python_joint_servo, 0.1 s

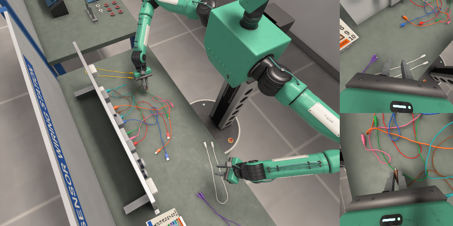R joints 63 67 -98 112 86 -45 -46, 454 -276 74, 3 42 -91, 100 -7 0, 11. L joints 91 102 -119 125 96 -37 -40, 396 416 184, 36 -45 -81, -78 -63 0, 28. Torso joints 714. Base. Camera 754 497 1216, -26 -40 -88, -87 49 3
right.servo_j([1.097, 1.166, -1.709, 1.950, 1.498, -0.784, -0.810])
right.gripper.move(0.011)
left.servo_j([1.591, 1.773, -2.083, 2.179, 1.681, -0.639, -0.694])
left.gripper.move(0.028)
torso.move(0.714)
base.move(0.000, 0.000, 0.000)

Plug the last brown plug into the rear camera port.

right.servo_j([1.135, 1.242, -1.686, 1.975, 1.434, -0.751, -0.500])
right.gripper.move(0.000)
left.servo_j([1.590, 1.772, -2.084, 2.178, 1.680, -0.637, -0.693])
